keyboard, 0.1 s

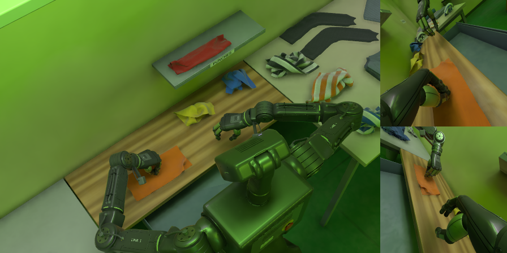R 63 1544 967, -20 98 2, -97 -20 12, 34, tips 15 22 124, 24 71 125, 6 72 125, -10 40 66, -21 39 60. L -222 1609 854, 3 100 2, -79 4 -61, 0, tips 15 -41 125, 24 -48 125, 8 -48 125, -10 -40 64, -21 -40 58. Base. Camera 2433, -4 83 55, 100 5 0

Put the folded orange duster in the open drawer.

L> d2 w1 ring 0 0 -1
